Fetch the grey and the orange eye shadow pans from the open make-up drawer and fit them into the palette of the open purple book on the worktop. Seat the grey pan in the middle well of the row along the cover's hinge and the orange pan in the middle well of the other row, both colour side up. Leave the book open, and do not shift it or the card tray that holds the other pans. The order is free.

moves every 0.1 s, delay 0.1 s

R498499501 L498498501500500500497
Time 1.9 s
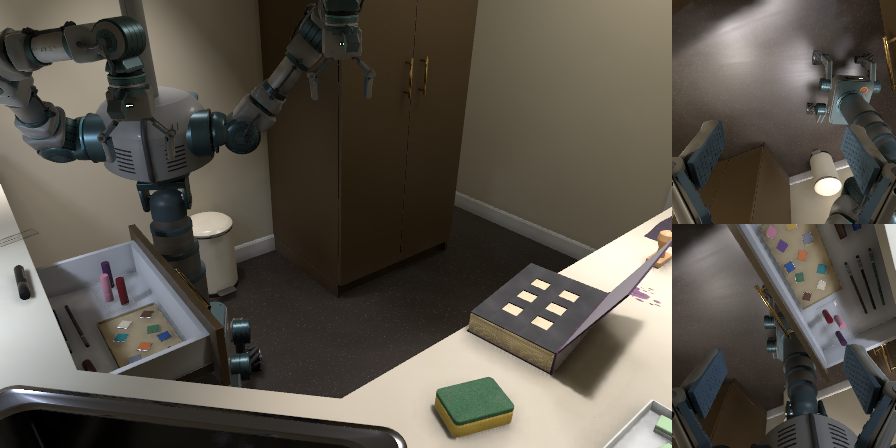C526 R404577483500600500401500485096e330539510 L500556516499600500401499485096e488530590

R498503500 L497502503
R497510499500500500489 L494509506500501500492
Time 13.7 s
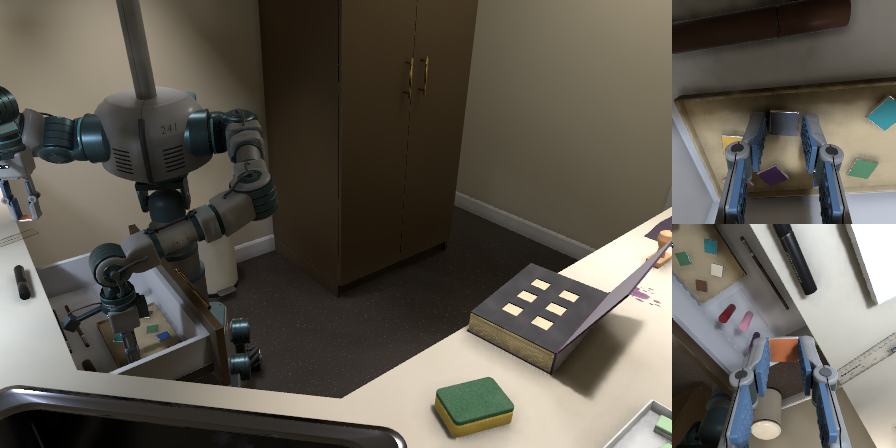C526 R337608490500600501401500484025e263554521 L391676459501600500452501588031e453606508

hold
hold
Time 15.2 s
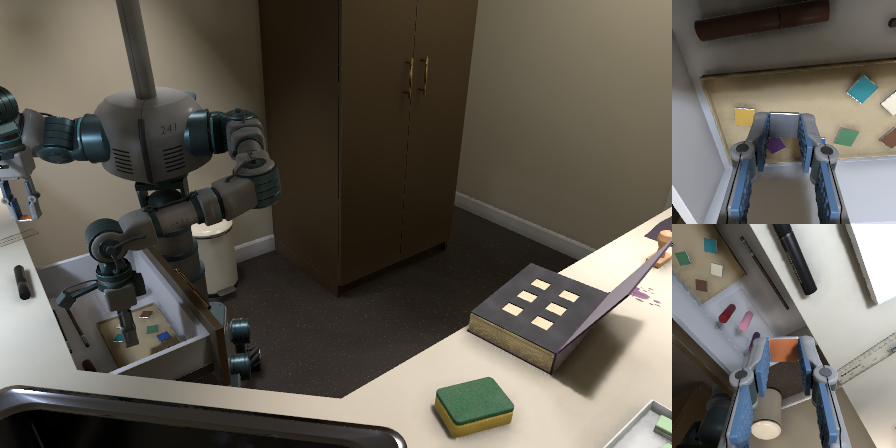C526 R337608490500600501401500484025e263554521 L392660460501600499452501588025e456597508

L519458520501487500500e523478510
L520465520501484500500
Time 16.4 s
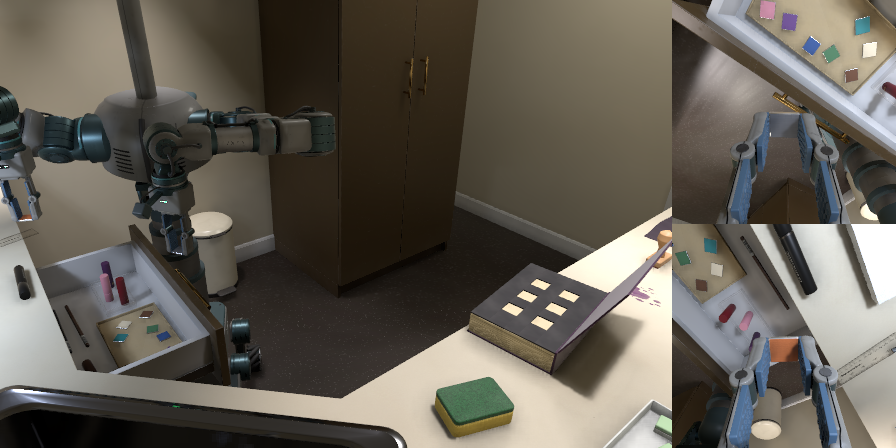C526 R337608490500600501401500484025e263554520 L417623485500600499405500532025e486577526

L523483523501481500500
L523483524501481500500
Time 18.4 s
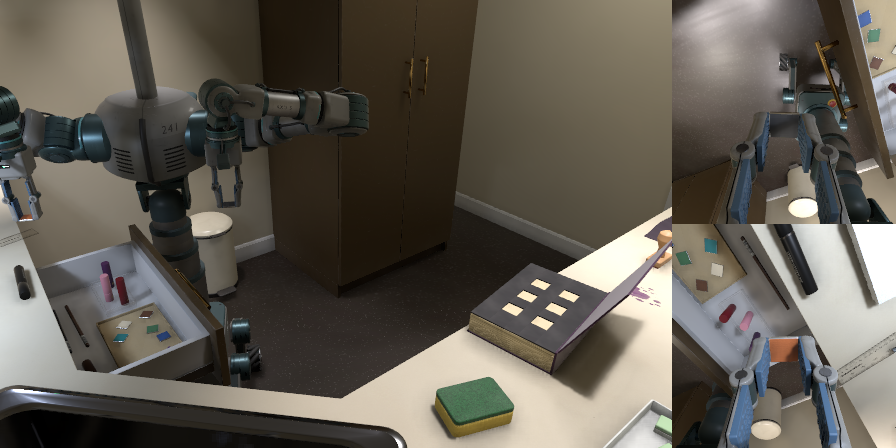C526 R337608490500600501401500484025e264554520 L438608506500600500401499486025e504573548

B512509510
B518515515
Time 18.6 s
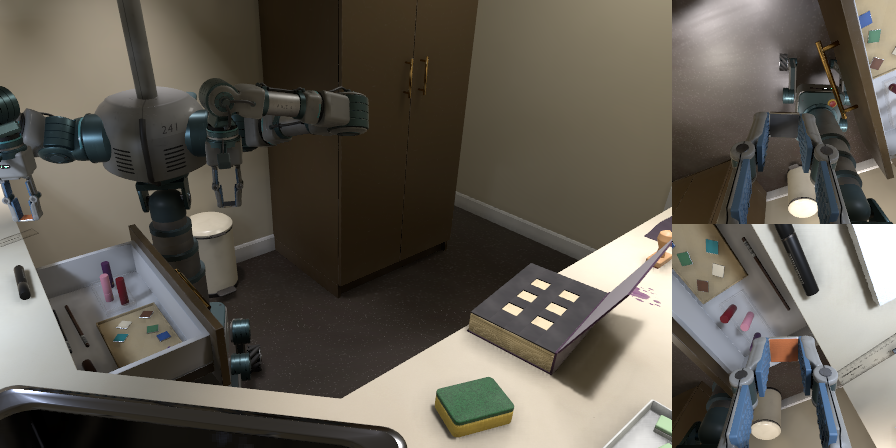C526 R339608488500600500401500483025e267554516 L440608505500600500401500485025e507573548

B524520520
B529524525
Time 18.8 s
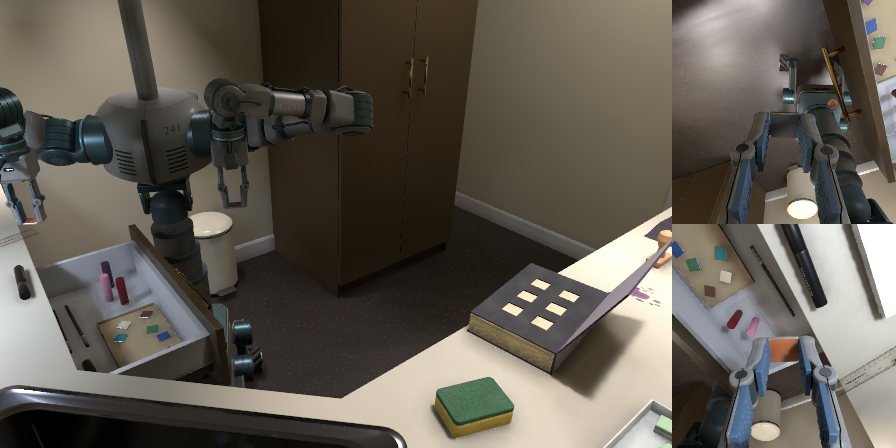C526 R345608483501600501402501481025e275554508 L446608503500600500402500482025e513573548

B534528529
B539532532
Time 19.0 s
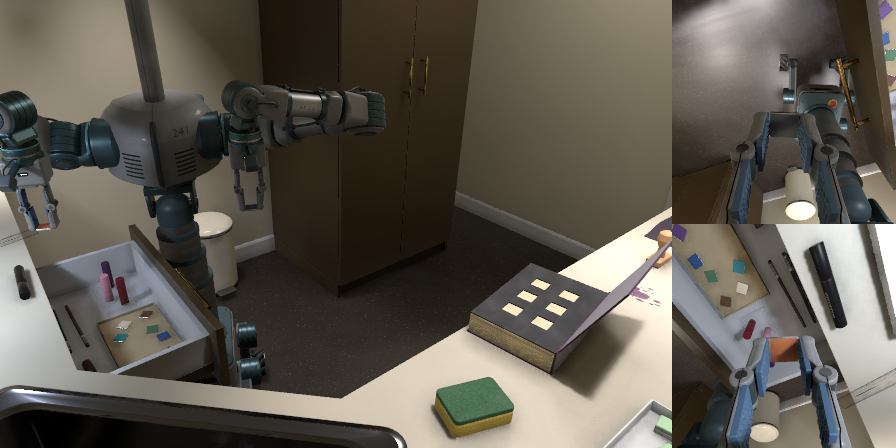C526 R354608478500600501402500478025e280554503 L454608501500600500402500479025e518573548

B543535537
B546538540
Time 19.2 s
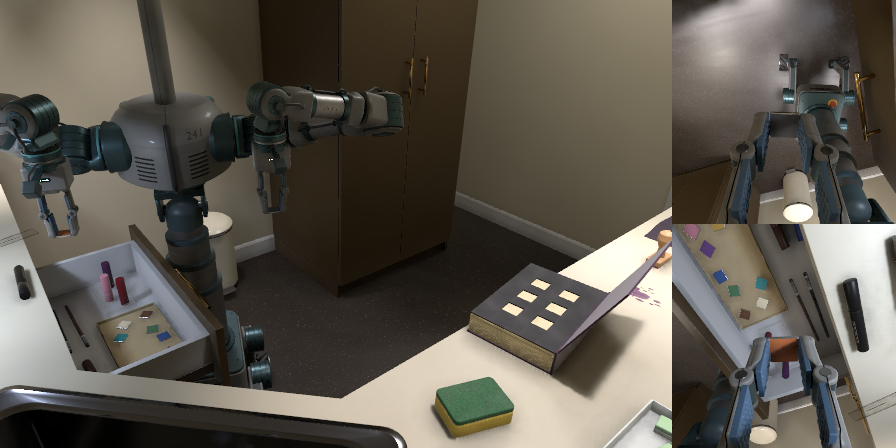C526 R372608468500600501404500472025e300554485 L471608497500600500404500473025e534573549

B549540542
B551543544
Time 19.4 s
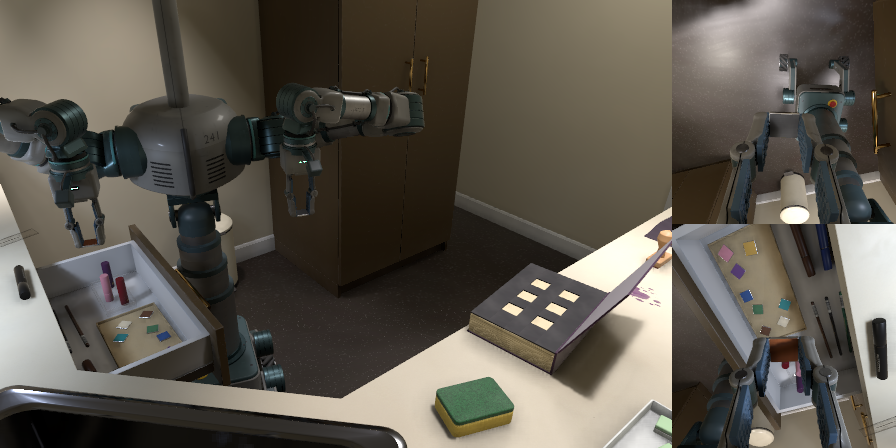C526 R390608459500600501406500466025e318554471 L487608494500600500406500467025e547573550

B552544545
B553545546
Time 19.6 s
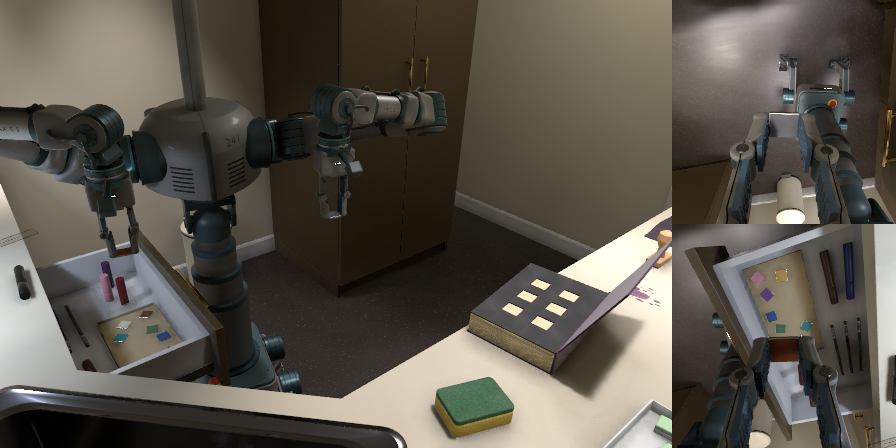C526 R411608450500600501409500459025e338554457 L504608492500600500408500460025e561573552

B554545546
B553544545
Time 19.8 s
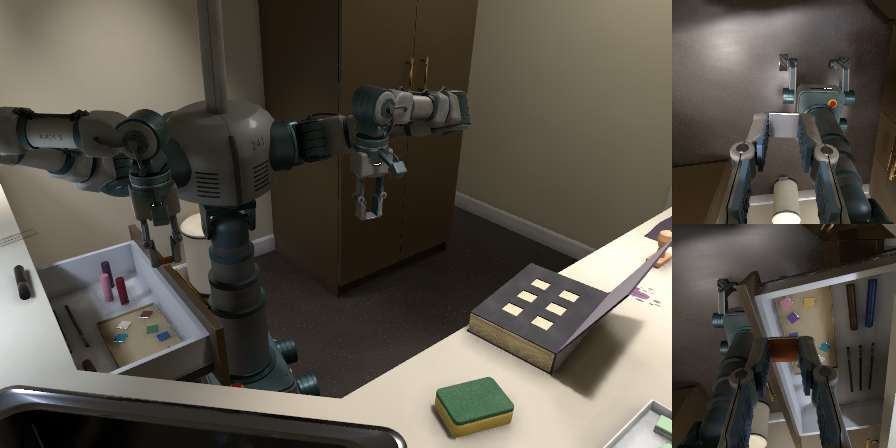C526 R433608443500600501412500453025e359554445 L523608491500600500411499454025e575573555

B551543544
B550542543
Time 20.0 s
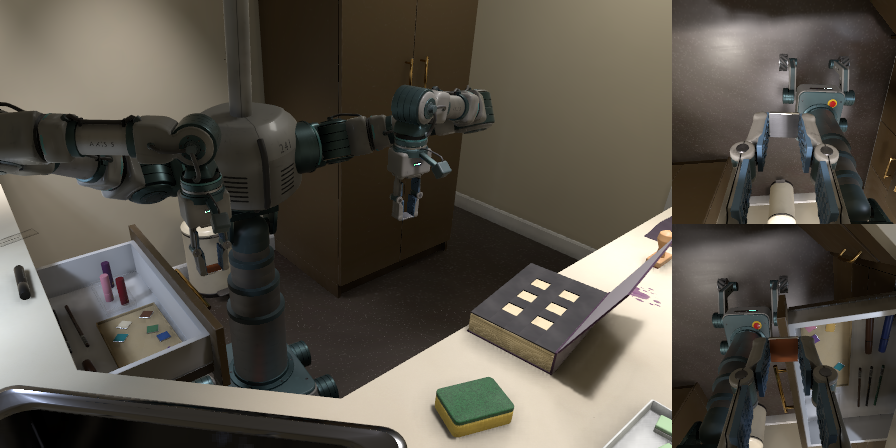C526 R449608438499600501414500448025e369554439 L537608491499600500414499449025e581573557

B546539540
B544536538
